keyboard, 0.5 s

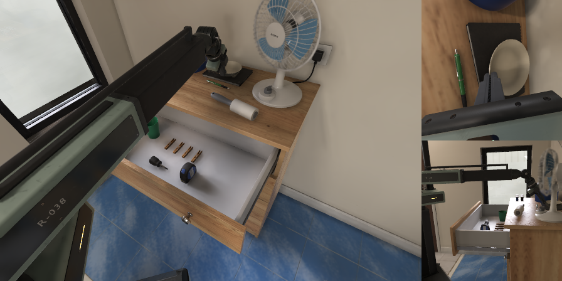R 37 502 918, 25 82 51, 37 -57 73, 2. Camera 724, -3 72 69, 100 4 0

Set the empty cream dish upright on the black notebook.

> f3 x2
